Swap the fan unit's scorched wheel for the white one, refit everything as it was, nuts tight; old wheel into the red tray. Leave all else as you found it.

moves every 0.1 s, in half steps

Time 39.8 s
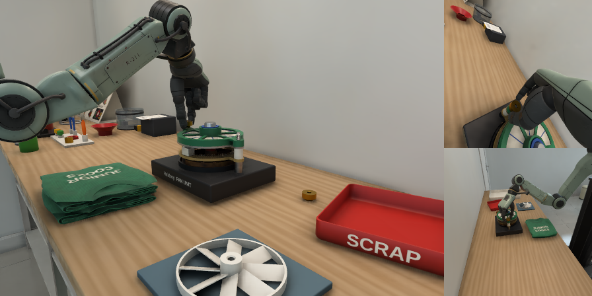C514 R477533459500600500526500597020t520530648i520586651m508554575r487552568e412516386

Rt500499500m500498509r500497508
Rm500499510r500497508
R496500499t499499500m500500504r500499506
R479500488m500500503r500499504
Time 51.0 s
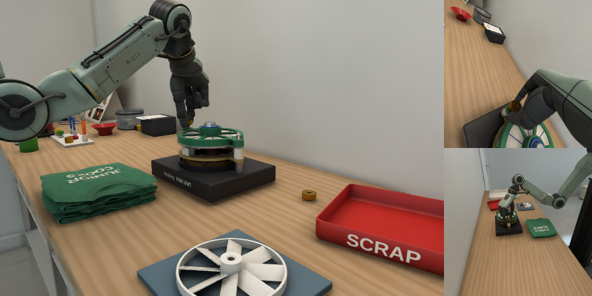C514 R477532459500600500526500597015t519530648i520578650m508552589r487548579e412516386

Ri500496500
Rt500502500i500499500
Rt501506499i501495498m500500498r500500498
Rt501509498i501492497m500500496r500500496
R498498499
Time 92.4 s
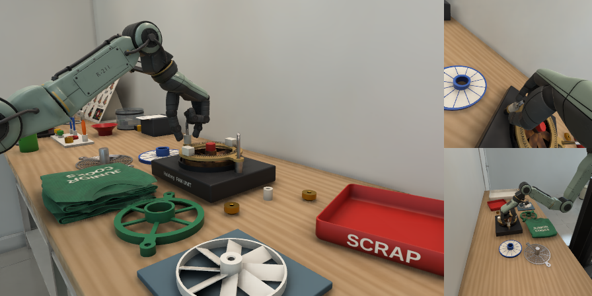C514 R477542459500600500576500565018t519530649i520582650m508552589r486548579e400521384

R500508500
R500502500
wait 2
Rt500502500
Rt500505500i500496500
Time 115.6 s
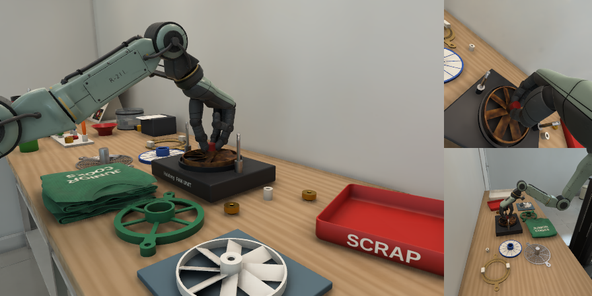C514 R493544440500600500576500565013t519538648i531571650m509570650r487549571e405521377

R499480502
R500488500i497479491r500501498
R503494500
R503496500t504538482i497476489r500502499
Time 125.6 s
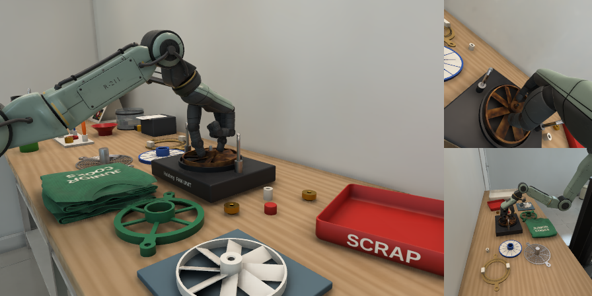C514 R493547440503600502576497565022t519528649i520584651m508552589r487548580e403522376

Rt500506500i501492500
Rt500505500i501493500
Rt500505500i501493500
Rt500506500i501493500
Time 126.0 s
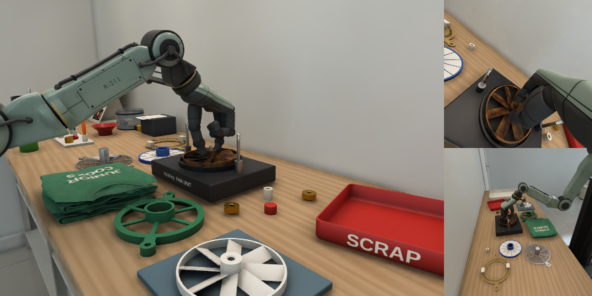C514 R493547440503600502576496565013t519532649i521577651m508552589r487548580e403522376

Rt500506499i500498499
Rt500504499i500494498
Rt500507498i501490497m500500497r500500497
Rt501511497i502486496m500500496r500500496
R500498500
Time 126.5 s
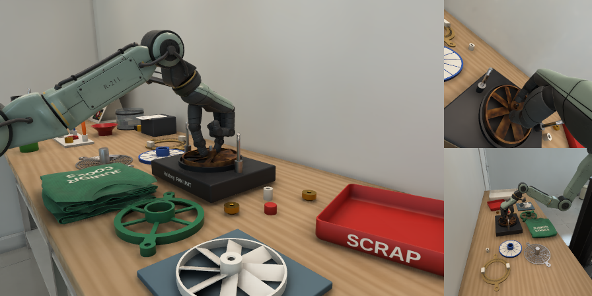C514 R493547440503600502576496565011t519534649i521575651m508553587r487548577e403522376

R498484499m500500496r500500496
R498466499m500500496
R500450500m500500496r500500497
R500432500m500500496r500501497
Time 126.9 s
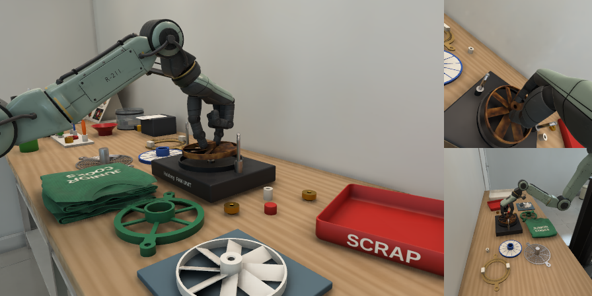C514 R493540440503600502576497565011t520534649i521575650m508553582r487548573e405521377

R500412500
R506406492500504500500i502488497m500500496r500501497
R519410482499508502500
R539436464500512503500m500501497r500501497
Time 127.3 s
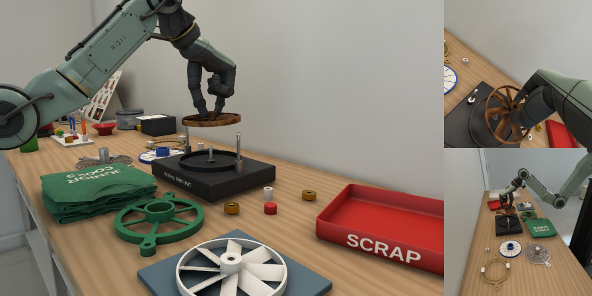C514 R495521438503600502578496562011t520534649i521575651m508553578r487550570e413517381

R560472443500514500500
R571494429500516500500
R574500426500516500500m500500499r500501499
R573500427500516500500
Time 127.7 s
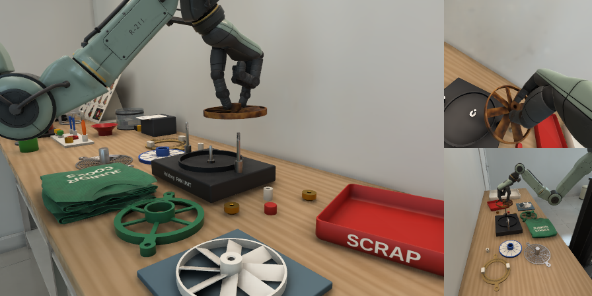C514 R510517424502600502585497553012t520534649i521575651m508554576r487551568e422513378

R573500427498516499500
R573498427498516499500
R573498427498518499500
R571500429498518499500
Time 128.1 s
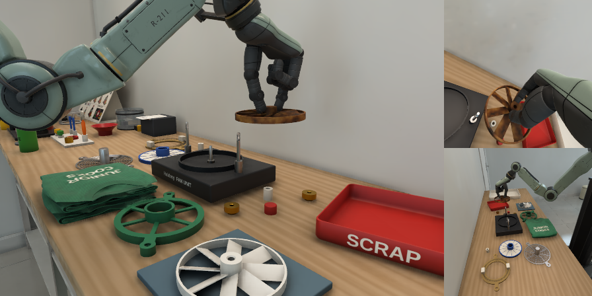C514 R527517408502600501591498542012t520534649i521575651m508554576r487551567e431508373

R574500429500516497500
R573500427500516497500
R573500427500516497500
R573498427500516497500
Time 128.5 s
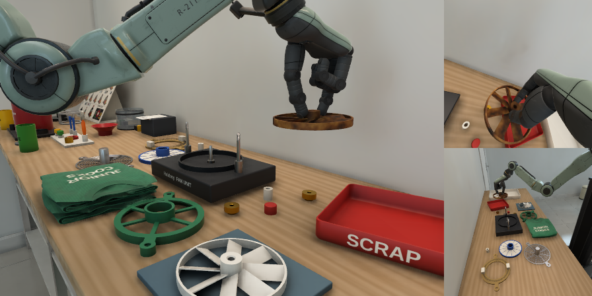C514 R544518392503600501595497530012t520534649i521575651m508554576r487551567e440501367

R573498427498518499500
R572510432498518499500
R569526435500516497500
R556550445500516497500
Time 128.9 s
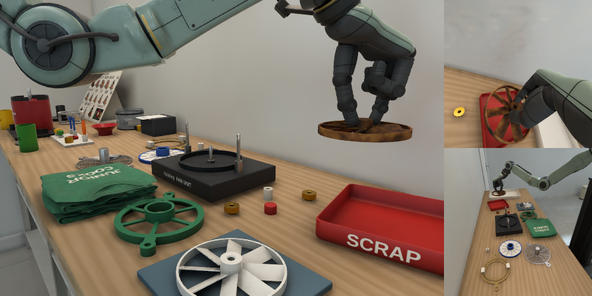C514 R560520377502600501598498518012t520534649i521575651m508554576r487551567e449492362

R537576463500518497500
R520592481500514497500
R507596495
R500582503498502496500
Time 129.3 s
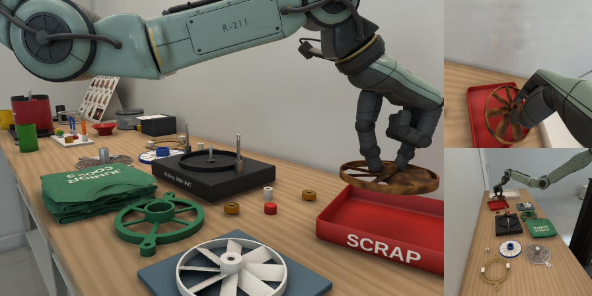C514 R566536371502600501600498508012t520534649i521575651m508554576r487551567e450491360

R498560503
R498536503
R498514503500500500500
hold
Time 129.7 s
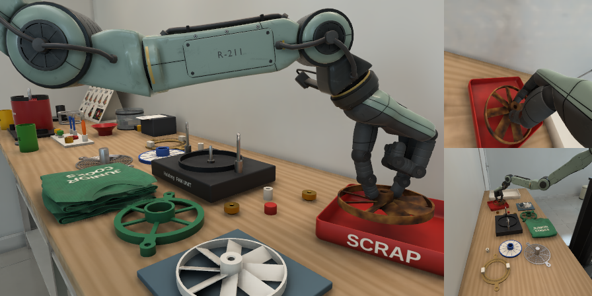C514 R566548371503600500600497508012t520534649i521575651m508554576r487551567e448493361

hold
hold
R502518497502500501500
R505534494505500504500
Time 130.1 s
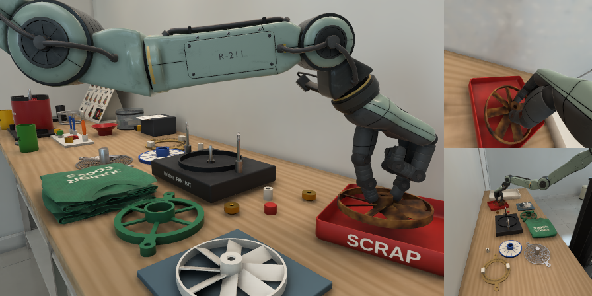C514 R566550371502600501600498508012t520534649i521575651m508554576r487551567e449492360

R502540494
R501536498
R499528502
R499518502
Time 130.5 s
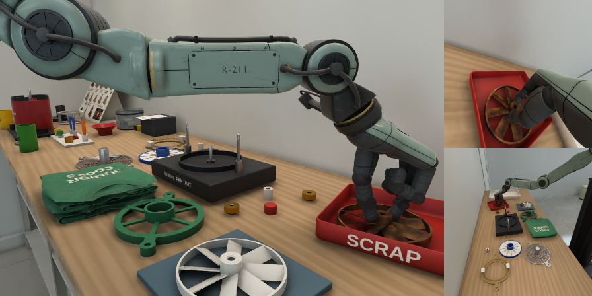C514 R566558371501600502600499508012t520534649i521575651m508554576r487551567e450490360

hold
R500502500
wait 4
R500502500
hold
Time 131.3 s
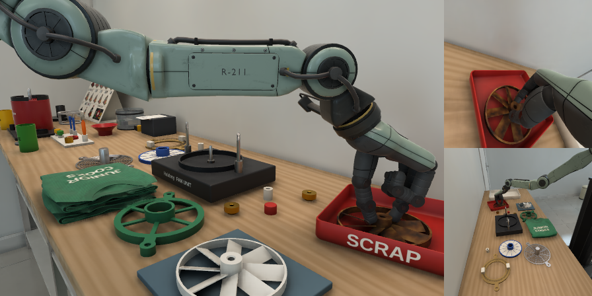C514 R566558371501600502600498508012t520534649i521575651m508554576r487551567e451490360

hold
R499504502t500505499i501494499
Rt500499500i500499500
Ri500501500
R500502500
Rt500499500i500501500
R500500500i500501500
R498490499t500495500i499505500m500500501r500500501
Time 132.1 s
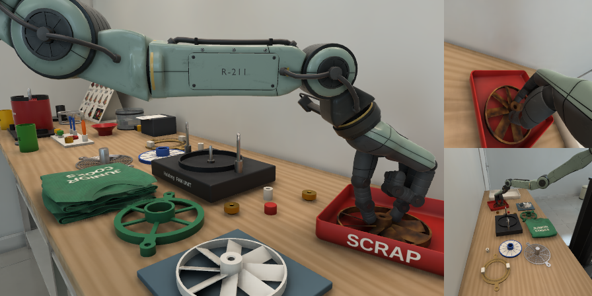C514 R566558371501600502600498508014t520532649i521577651m508554576r487551567e451490360

R500478500t500491500i498511499m500500502r500498506
R500456500t500493500i499509499m500499508
R497438500t500498500i499505500m500500507r500499506
R481432492500494500500t500502500m500500507r500499507
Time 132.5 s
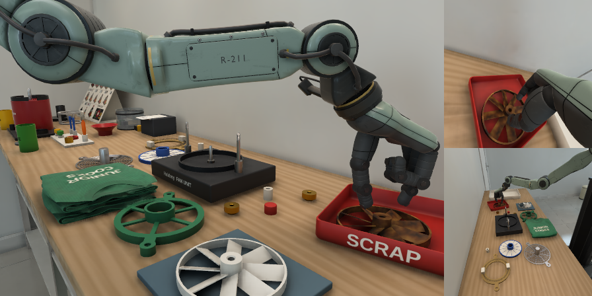C514 R566549371502600502600498508027t520524649i520587650m508553582r487549573e449492360

R462438483500486500500i500499500m500500503
R438462472500480500500m500500503r500499504
R419488461500476500500m500500503
R410502459500476503500r500500501
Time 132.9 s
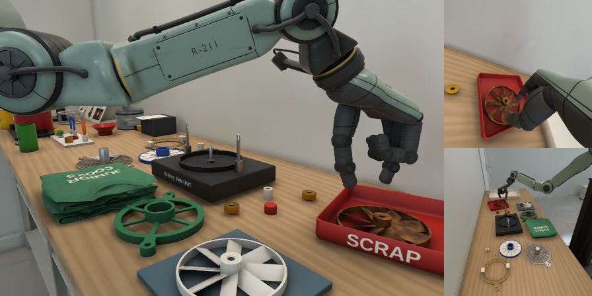C514 R553540365503600502598497522024t520526649i520586650m508553586r487548579e439502355

R410502459500476503500m500500502
R408502458500476500500m500500502
R408502458500476500500
R408502458500478503500
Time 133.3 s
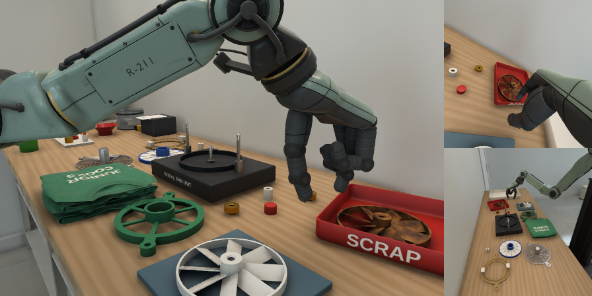C514 R533540355504600502592496539024t520526649i520586650m508553589r487548580e425513349

R408502458500478503500
R410502459500476503500
R410504459500476503500
R416512461499478502500
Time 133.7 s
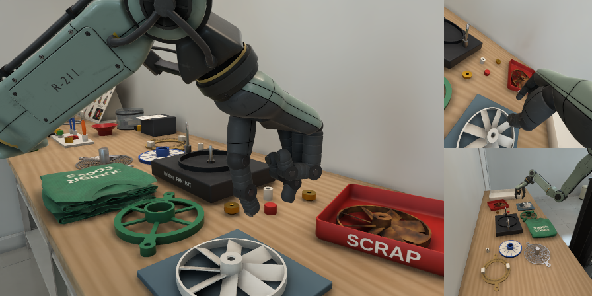C514 R513540346503600502584496554024t520526649i520586650m508553589r487548580e413519345

R428520466499478502500
R453528478500484503500
R480534490500490503500
R497524498
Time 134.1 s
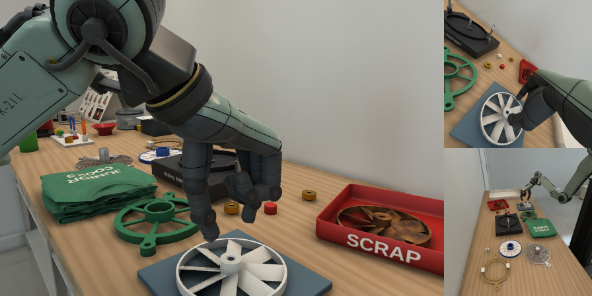C514 R503545341503600502577496564024t520526649i520586650m508553589r487548580e406522344

hold
hold
hold
hold
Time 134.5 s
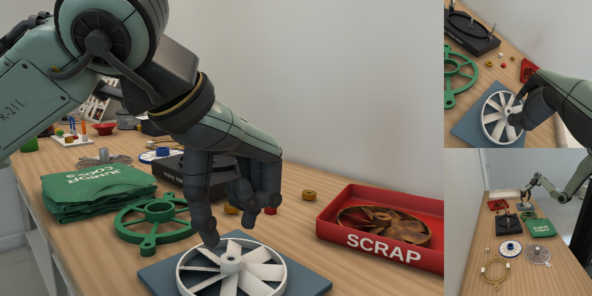C514 R503547341503600502576497564024t520526649i520586650m508553589r487548580e406522344

hold
R501516498
R501532498
R501540498
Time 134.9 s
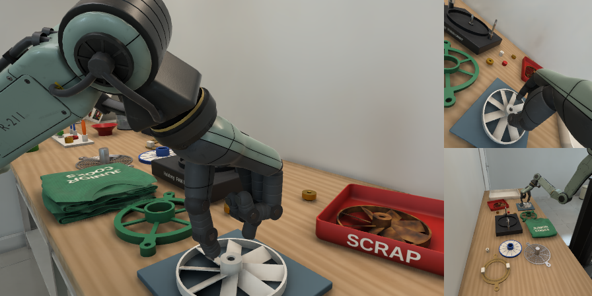C514 R503552340502600502576497564024t520526649i520586650m508553589r487548580e406522344

R501536498
R500528500
R499518502
R499510502
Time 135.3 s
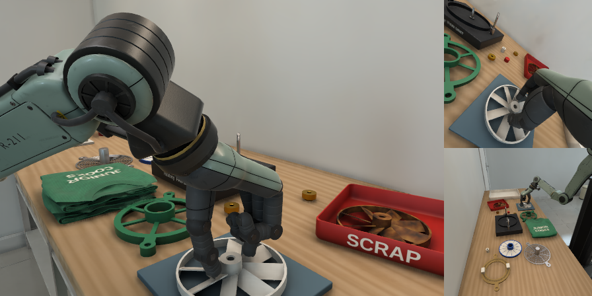C514 R503557340502600502576497564024t520526649i520586650m508553589r487548580e404523345

hold
R500504500
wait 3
Rt500503500i500497500
Rt500505500i501494500
hold
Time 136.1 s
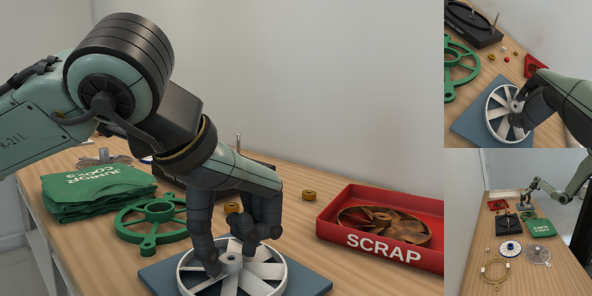C514 R503557340502600502576497564022t520528649i520584650m508553589r487548580e404523345

Rt500505500i501494500
R500504500t499505500i500494500
Rt499505500i500494500
Rt500506500i500499500
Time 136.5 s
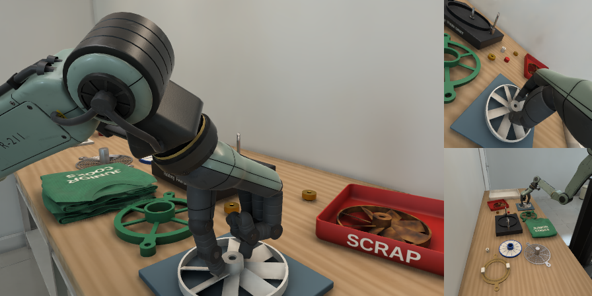C514 R503557340503600502576497564014t519533649i520579651m508553589r487548580e404523345

Rt500506499
Rt500502499i500497499
Rt500504499i501491498r500500499
Rt501507498i502487497m500499496r500500497
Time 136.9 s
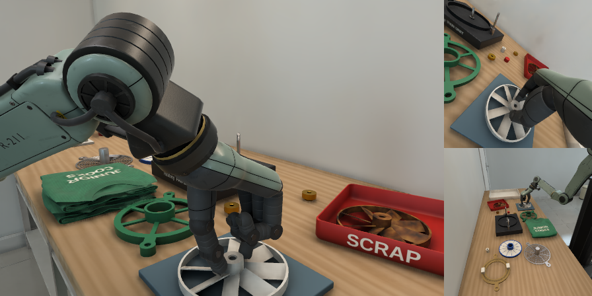C514 R503557340503600502576497564012t519535649i520579650m508553589r487548580e404523345

Rt501510498i502486497r500500496
R500500500t501511497m500500496
R500484500m500500496r500500497
R500462500i502489497m500500496r500500497
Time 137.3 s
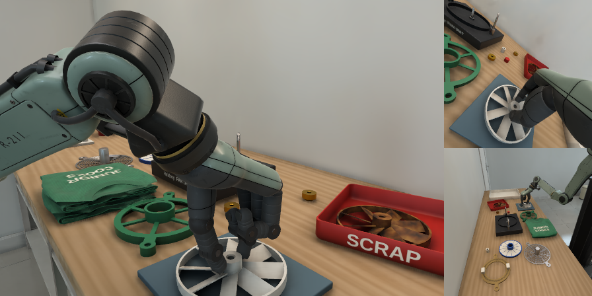C514 R503556340502600502576497564011t519535649i521576650m508553584r487548575e405523344

R500432500t500508498i501492498m500500496r500500497
R500408500t501505499i501495499m500500496r500501497
R499396502t501506499i501494498r500501497
R499394507t501508498i501493498m500501498
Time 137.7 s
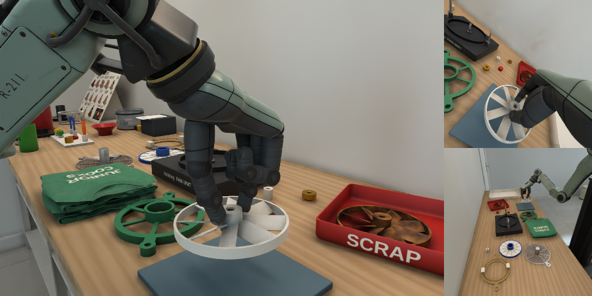C514 R503537340503600502577497564011t520534649i521577651m509553579r487549571e410520342

R499400527t500509498i501491498m500501498r500501498
R498412552t500510498m500501498r500501498
R495442580t501511497i502489497r500501498
R493470599m500500499r500501498
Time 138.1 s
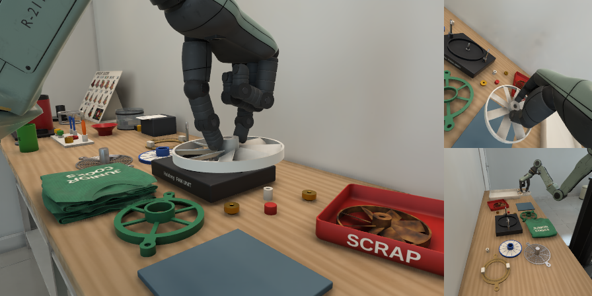C514 R502519351503600502577497564012t519535649i521576651m509554577r487550569e417517344

R493488606m500500499
R491496608r500501499
R491500608
R491500608
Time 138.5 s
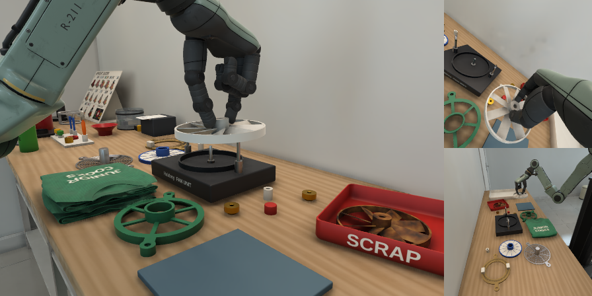C514 R500517375502600501577497564011t520534648i521576650m509554576r487552567e415519355

R493500609
R494500607
R493500606
R491498608
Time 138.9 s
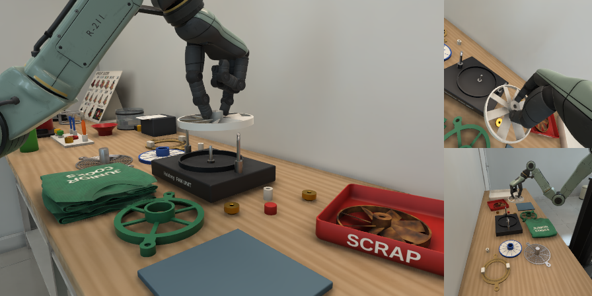C514 R498517399502600501577497564011t520534648i521576650m509554576r487552567e414519365

R491498608t501510498i501490497
R493500606t501511498
R493500606
R492504603
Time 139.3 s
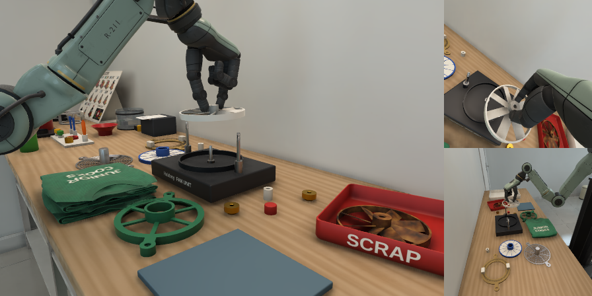C514 R495517423502600501577497564011t520535649i521576650m509554576r487552567e414517375

R493520596
R494540579
R497562543
R500574510
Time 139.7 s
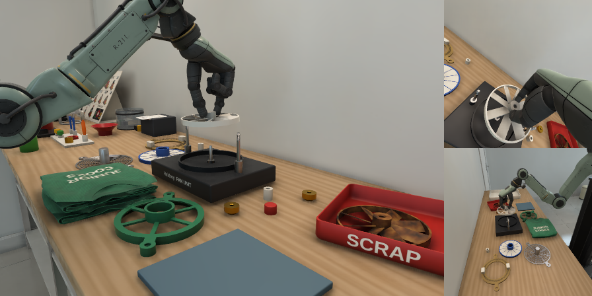C514 R493526440502600501576498564011t520535649i521576650m509554576r487552567e411518381

R501560496
R499538494
R500516497
Rt501508498i501492498
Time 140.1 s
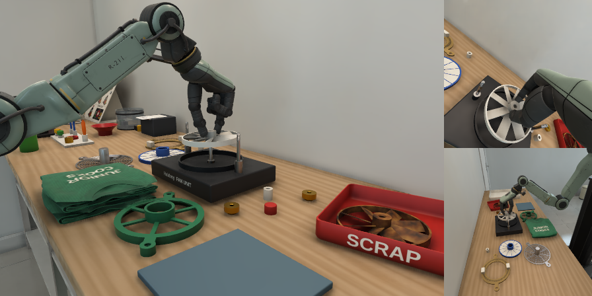C514 R494535440502600502576497564011t520535649i521576650m509554576r487552567e407520378

Rt501505499i501495499m500500501r500499501
Rm500500503r500499503
Rm500499503
R500500500m500499503r500499503
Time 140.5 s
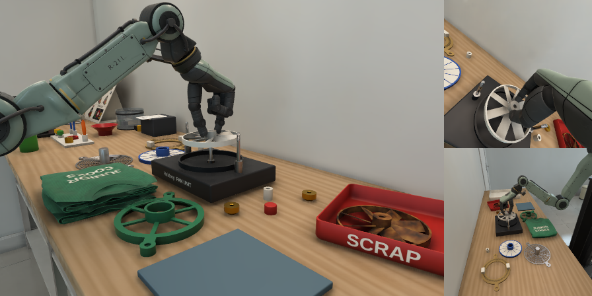C514 R494535440502600502576497564012t520534649i521577650m509553579r487551570e407520378

hold
R500498500
hold
hold
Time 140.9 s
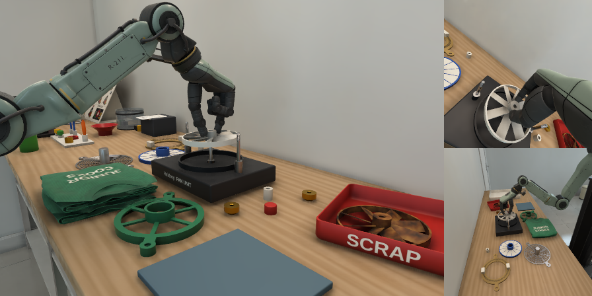C514 R494535440503600502576497564011t520534649i521577650m509553580r487550571e407520378

R500500500
R500508497499500502500
R500514497499500504500
R501516498
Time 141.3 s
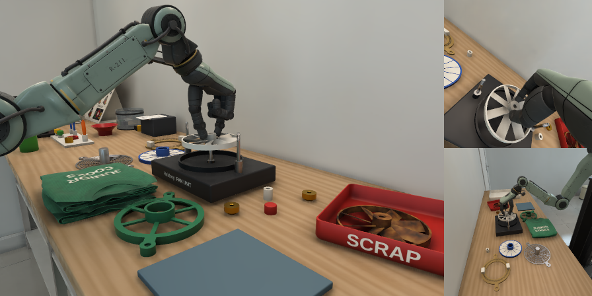C514 R494537440501600502577498564011t520534649i521577650m509553580r487550571e407520378

R500516500
R498516499
R499514502
R500508500
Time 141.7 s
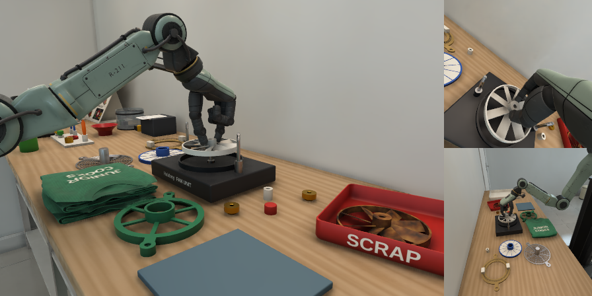C514 R494540440501600502576499564011t520534649i521577650m509553580r487550571e406521377

R500504500
hold
hold
R500516500
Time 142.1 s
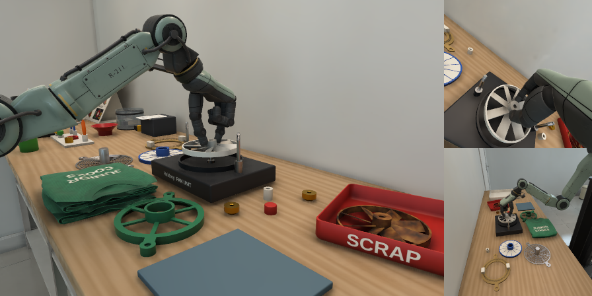C514 R494541440501600502576498564011t520534649i521577650m509553580r487550571e406521377

R500532500
R500532500
R500518500
R497508500
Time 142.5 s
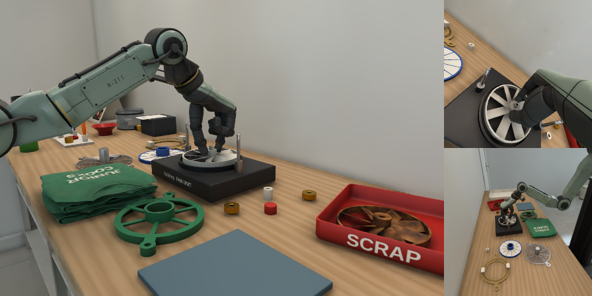C514 R494547440500600501576499564011t520534649i521577650m509553580r487550571e404522376

hold
R500500500
hold
Rt500504499i500496499
Rt500501500i500499500
R500502500t500499500i500501500
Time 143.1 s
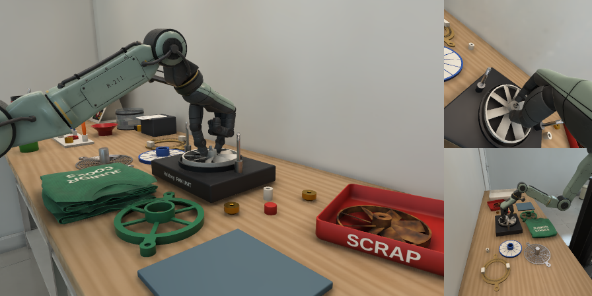C514 R493547440501600502576498564013t520533649i521578651m509553580r487550571e404522376

R500500500
Rt500499500i500501500
Rt500499500i500501500
R500496500t500497500i499503500
R500486500t500493500i499507500m500500502r500499502
R500474500m499501504r500499505
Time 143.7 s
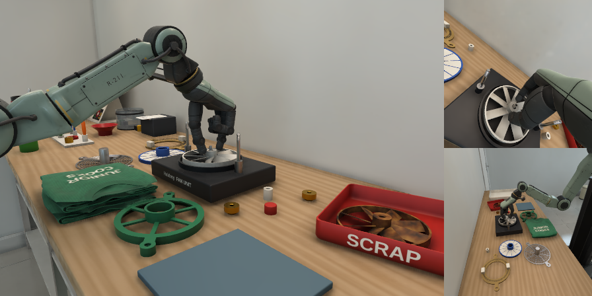C514 R494545440501600502577498564021t520528649i520583651m509553581r487549572e404522376

R500456500m499501505r500499506
R500434500t500499500m500501504r500500505
R500416500r500500503
R505408494m500500503r500500502
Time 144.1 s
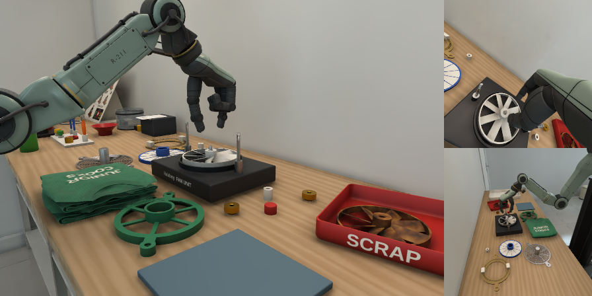C514 R494529439501600502576498564025t520526649i520586651m508554586r487549578e409519379

R522430466499500502500i500500499
R541460435
R550484417m500499502
R554496413499500502500
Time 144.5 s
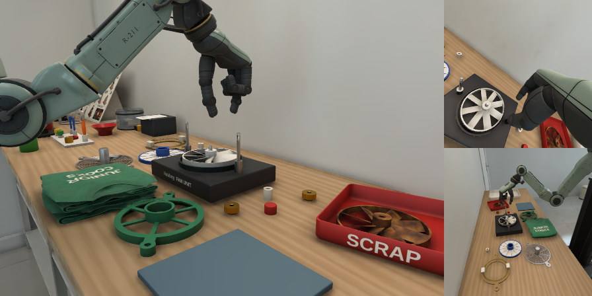C514 R503521425500600501576499564024t520526649i520586650m508553589r487549579e418515377

R553500414
R553502414
R553502414
R553506414
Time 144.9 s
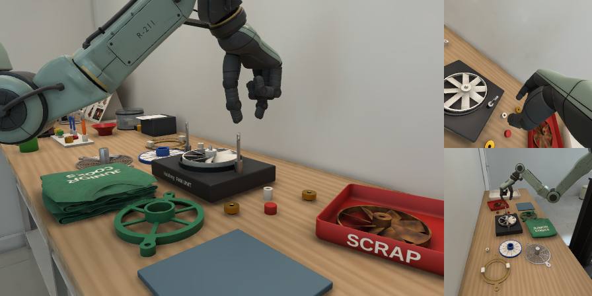C514 R515522406500600501576499564024t520526649i520586650m508552589r487549579e425513369

R549522419
R543544429
R530570450497500500500
R517588472
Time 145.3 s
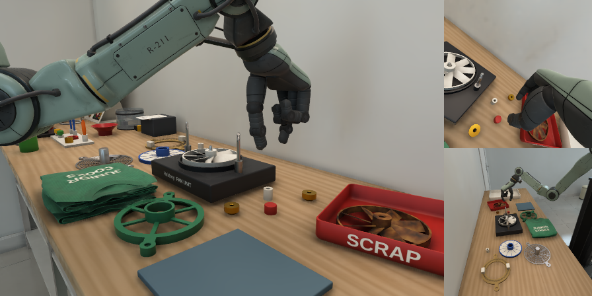C514 R524533393499600500576501565024t520526649i520586650m508552589r487549579e428511362

R506594489
R500590497
R499568502
R499544502
